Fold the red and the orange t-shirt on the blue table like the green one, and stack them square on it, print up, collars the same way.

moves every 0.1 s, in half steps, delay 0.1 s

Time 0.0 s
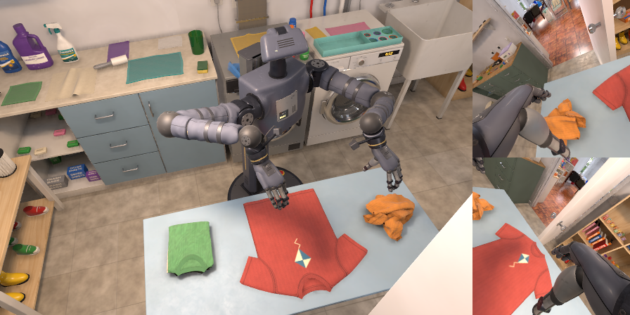C548 R519727409500600500560500420096t515488623i521606624m504606625r487607622l472604602e431690460 L617743431500600500440500580096t515512623i521394624m504394625r487393622l472396602e641724516

hold
B501500495
B503500483
B506500466
R496502499 L495500497 B509500451
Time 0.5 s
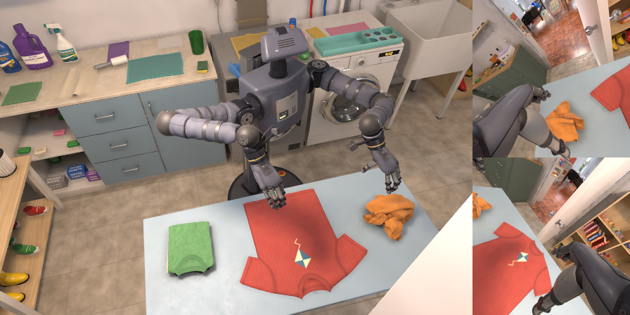C548 R513726409500600500556500417096t515488623i521606624m504606625r487607622l472604602e427690464 L612743426500600500444500583096t515512623i521394624m504394625r487393622l472396602e640724509

B511499440
R496500499 B512499433
B512499430
B512499433
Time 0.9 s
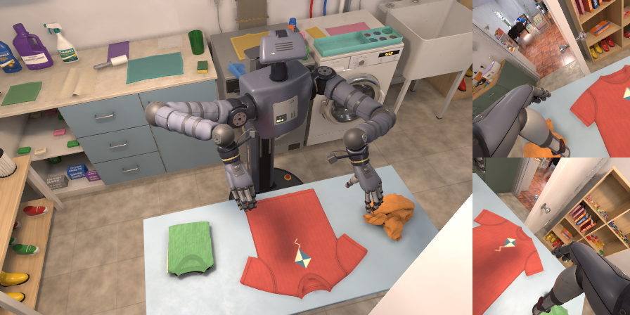C548 R487727410500600500539500408096t515488623i521606624m504606625r487607622l472604602e414690480 L588743407500600500461500592096t515512623i521394624m504394625r487393622l472396602e632724484

B511499439
L500500500 B509499449
R502500500 B507500463
L502498501 B504500479
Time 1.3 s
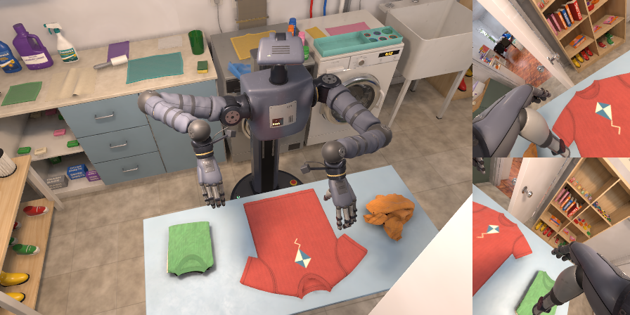C548 R467727414500600500524500403096t515488623i521606624m504606625r487607622l472604602e406691495 L566743396500600500476500597096t515512623i521394624m504394625r487393622l472396602e621724464

R504498501
R506498500 L507500502
hold
hold
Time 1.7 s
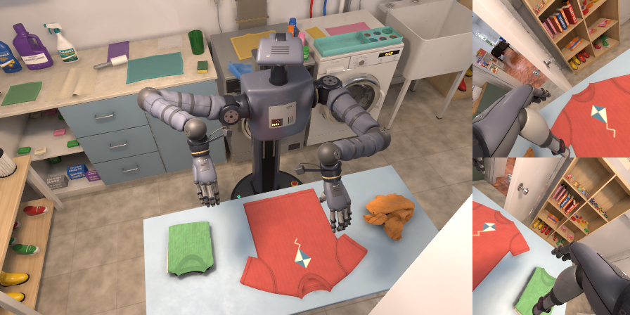C548 R466726415500600500523500403096t515488623i521606624m504606625r487607622l472604602e406690497 L565743395500600500477500597096t515512623i521394624m504394625r487393622l472396602e621724463

hold
hold
hold
hold
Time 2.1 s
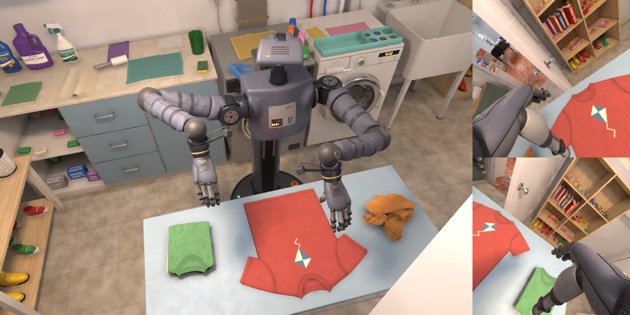C548 R466727415500600500523500403096t515488623i521606624m504606625r487607622l472604602e406690496 L565743395500600500477500597096t515512623i521394624m504394625r487393622l472396602e621724463

R500500500
R493502496500502498500
R483504490499506496500
R471508483498510492500
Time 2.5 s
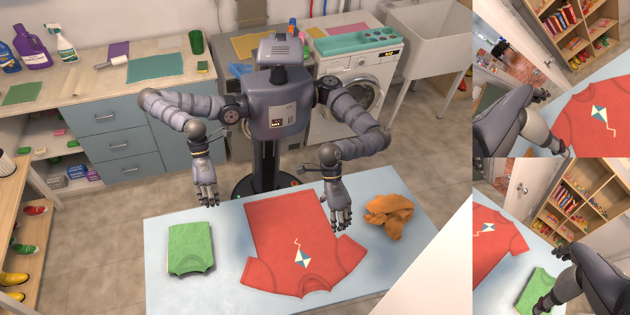C548 R465727414501600500521500402096t515488623i521606624m504606625r487607622l472604602e405690496 L565743395500600500477500597096t515512623i521394624m504394625r487393622l472396602e621724463

R461516477499512488500
R451526471498516486500
R447536464500518484500e481568497
R450548457499518482500e485576489
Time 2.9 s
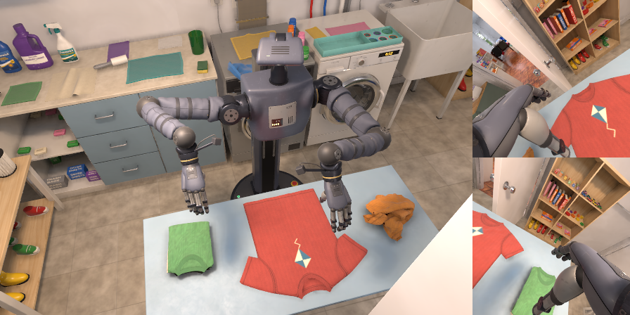C548 R457731408510599498511497401096t515488623i521606624m504606625r487607622l472604602e402700496 L565743395500600500477500597096t515512623i521394624m504394625r487393622l472396602e621724463

R457564453501518481500e489586482
R469578450503516481500e495592470
R486590444506514482500e506594459
R509598440509510485500e519594444
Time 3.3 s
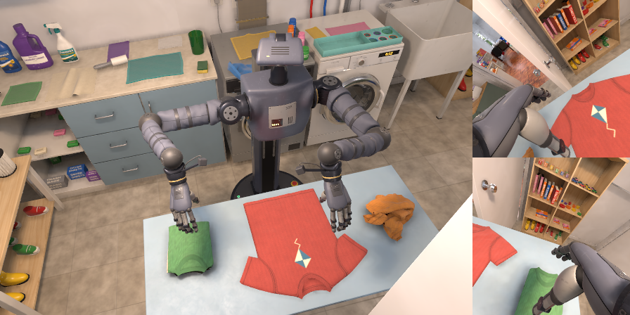C548 R449748396526596499497499400096t515488623i521606624m504606625r487607622l472604602e400724490 L565743395500600500477500597096t515512623i521394624m504394625r487393622l472396602e621724463

R536604439510506489500e531590434
R562600437509500494500e544582423
R585594437508496498500e555572418
R606582440507492502500e567558413
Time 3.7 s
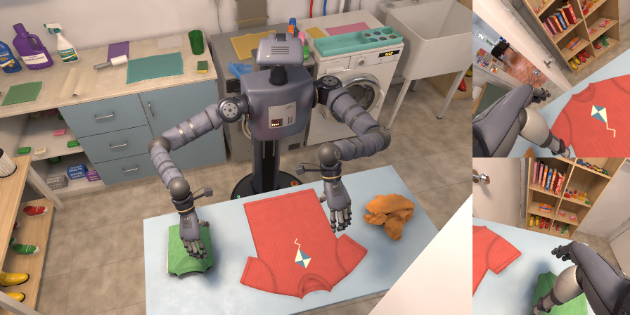C548 R461770383532595506496507400096t515488623i521606624m504606625r487607622l472604602e410742474 L565743395500600500477500597096t515512623i521394624m504394625r487393622l472396602e621724463

R621570447504488507500e575542413
R628554451499486513500e580526416
R629538455496484516500e583512419
R623524463494484518500e582500425
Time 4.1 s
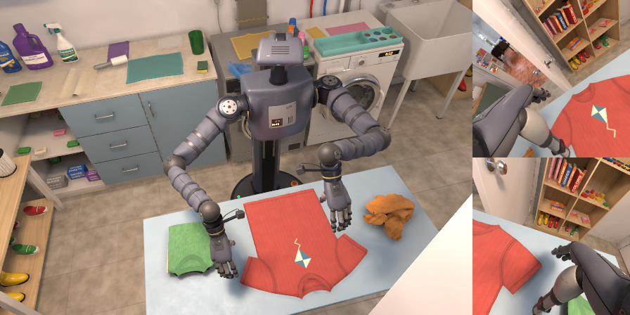C548 R488783372524597510506509401096t515488623i521606624m504606625r487607622l472604602e427748455 L565743395500600500477500597096t515512623i521394624m504394625r487393622l472396602e621724463

R614512469493484520500e579490437
R601502474488484519500e573484446
R585494478488486518500e563482457
R570492484490490517500e555482465
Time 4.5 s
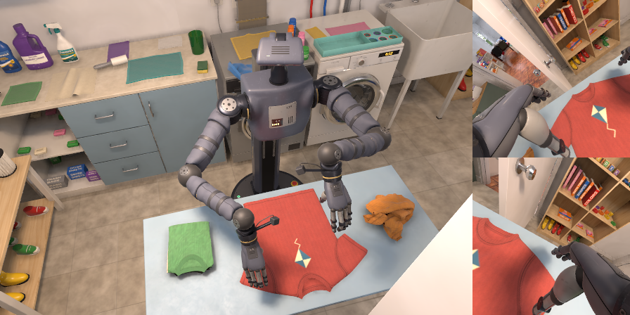C548 R508784367510599506516505401096t515488623i521606624m504606625r487607622l472604602e440746445 L565743395500600500477500597096t515512623i521394624m504394625r487393622l472396602e621724463

R555492488491492515500e545482474
R537492493492494510500e532486481
R519494495495496505500e516494492
R508498498e507498496
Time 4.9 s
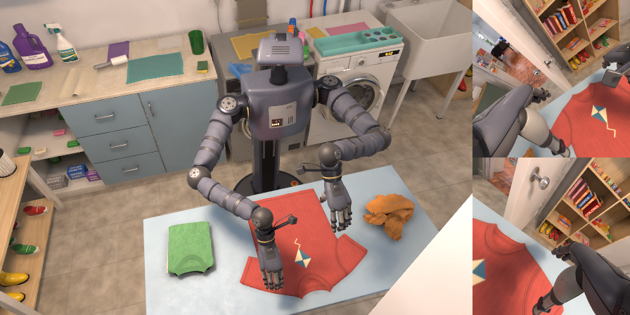C548 R518782364500600501521501402096t515488623i521606624m504606625r487607622l472604602e450742439 L565743395500600500477500597096t515512623i521394624m504394625r487393622l472396602e621724463

hold
hold
hold
R500506500t500502500i500499500r500497500l500498501 L512520489t500498500i500501500r500503500l500502501
R502510500t500508502i500496501m500498500r500495500l500496502 L521542478t500492502i500504501m500502500r500506500l500504502
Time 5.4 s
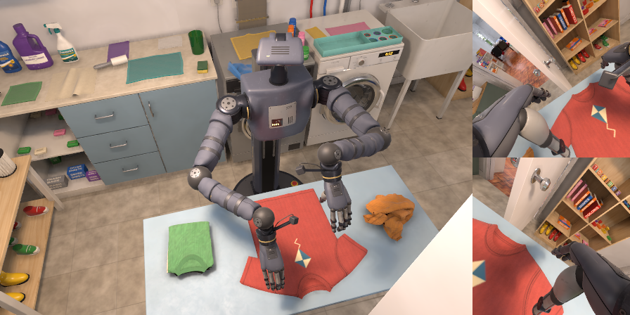C548 R518782364500600500522500402096t515488623i521606624m504606625r487607622l472604602e451742439 L565743395500600500477500597096t515512623i521394624m504394625r487393622l472396602e621724463

R503514497t500504501i500496501m500495500l500497502 L526552473t500496501i500505501m500505500r500505500l500503502
R503514495t500505501i500494501m500495500r500495500 L526550473t500495501i500506501m500505500r500505500
R503514497m500495500 L525548475500502500500t500498500m500505500
R501512498t500504501i500498500m500499500r500495500l500496502 L521546476t500495501m500501500r500505500l500504502
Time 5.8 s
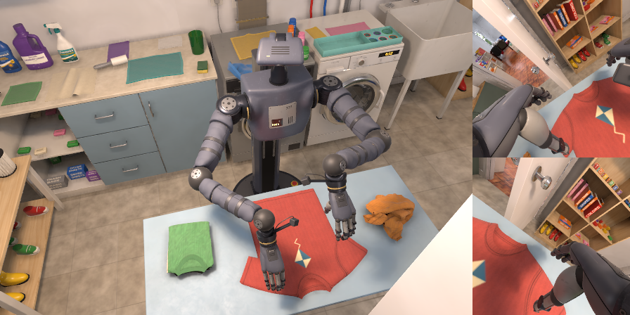C548 R519785363500600501522500402092t515494624i521600625m504602625r488601622l472601604e451743439 L570753390500600500477500597092t515506624i521400625m504398625r488399622l472399604e623730464

R501512498t500513501i500494501m500497500 L521546478t500485501i500507501m500503500r500503500
R501512498t500503500i500496500m500495500r500495500 L519544479t500496500i500504500m500505500r500504500
R503514497t500500499r500497500l501497501 L519544479r500503500l500502501
R503514497t500498499i500499499m500495500r500496500 L517544479t500502499i500501499m500505500r500505500l500502501
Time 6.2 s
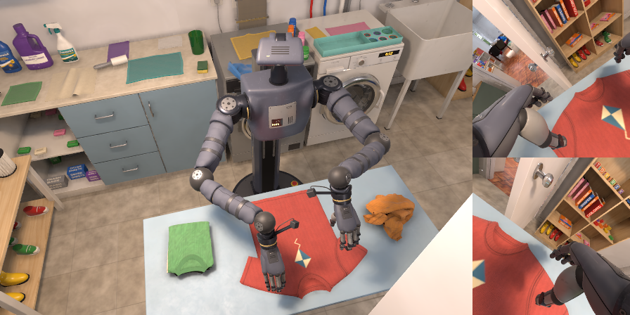C548 R519788362500600500522500402077t515503626i521594626m504598625r488596622l472597606e452744439 L575763385500600501478499598076t515495626i521407626m504402625r488404622l472403606e624735465

R501512498t500501499i500497499m500495500r500497500 L514544482i500503499m500505500l501503501e503514505
R502512500t500502500i500499500m500499500r500496500l500496502 L513542484t500495500i500502500m500502500r500504500l501505502
R502512500t500514500i500493501m500496500r500497500l500496502 L511540487t500484500i500508501m500505500l500504502
R501512498t500505500i500495500m500495500r500496500l500494502 L509540487t500497500i500505500m500505500r500504500l500503501
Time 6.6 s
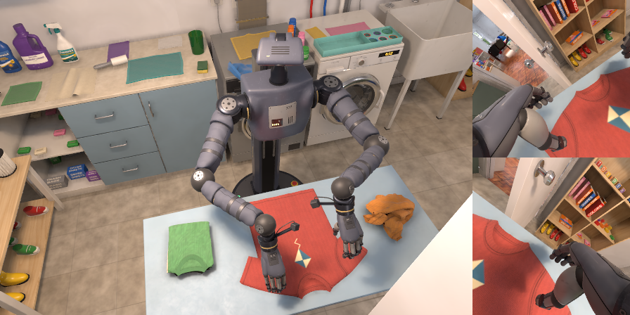C548 R520791362500600501522500402075t515502624i521591625m504592625r488591622l473594607e453746439 L578772381500600500478500598073t515497625i521409625m504408625r488409622l473406607e624738466

R501512498r500497500 L507538486t500500499m500505500l500504501
R501512498t500500499i500497500m500495500r500496500l500496500 L505538488t500497500i500501500r500504500l500504500
R501512498t500503500i500499500m500499500r500497500l500498500 L504538491t500488499i500504500m500503500
R502512500t500511500i500495500m500498500r500496500l500497500 L506536490t500501500i500501500m500501500r500504500l499500499
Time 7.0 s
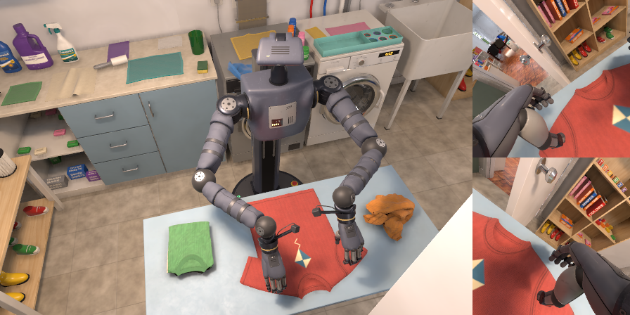C548 R520794361500600500522500402063t515508624i521586625m504587625r488587622l473588609e454747439 L580781378500600501478499598062t515490624i521414625m504413625r488413622l473415610e623742466

R502512500t500502500i500500499 L506536490t500497500i500504500m500503500l499499498
R501512498t500508500i500496500m500496500r500496500l500496500 L504536491t500503500i500503500m500503500r500503500l499495498
R501512498t500499500 L504536491m500505500r500503500l499498498
R502512500t500501500i500495500m500495500r500496500l500497500 L504534491t500497500m500501500r500504500l500503499
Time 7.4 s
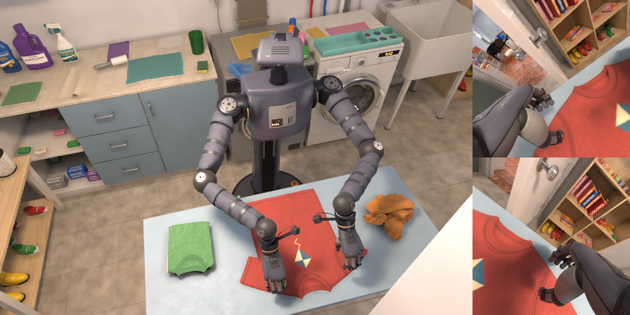C548 R520796361500600500522500402054t515515624i521583625m504585625r488583622l473584609e455748439 L581789376500600500478500598053t515485625i521419626m504416625r488417622l473416610e621746467

R502512500i500497500m500495500 L502534493t500489499i500504500m500502500l500505500
R501512498t500505500m500499500r500496500l500497500 L501532496t500497500m500505500r500504500l500505500
R501512498t500502500i500498500m500497500 L501532496
R502510500t500505500i500497500 L501530498t500501500m499500500e496506501
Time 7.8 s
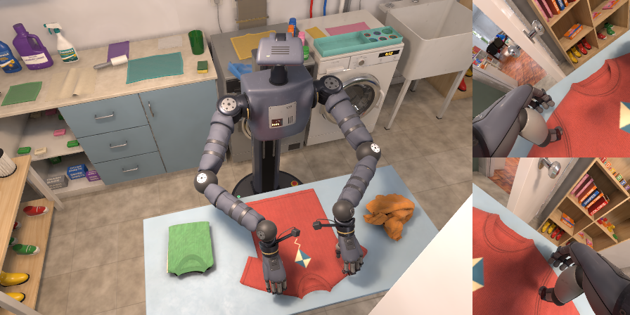C548 R521799360500600501522500402046t515518624i521578625m504580625r488578622l473580609e456749439 L581797374500600500478500598043t515480624i521423626m504421625r488422622l472420609e619749467

R502506500t501511498i500493499m500495499 L501518498t500502500m500501500
R500502500t500498500i500499500m500498500
Lm500502500
Rt499493501
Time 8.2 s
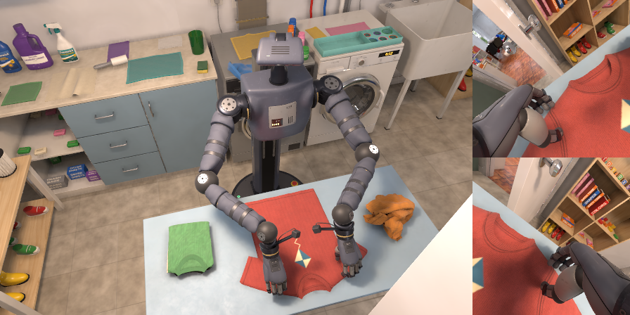C548 R521800360500600500522500402038t516522624i521574625m504576625r488577622l473579609e456750439 L581800373500600500478500598044t515482624i521423626m504423625r488423622l472421609e618750467

hold
hold
R500504500 L500504502
R500510500 L500510502
R500512500 L500512500
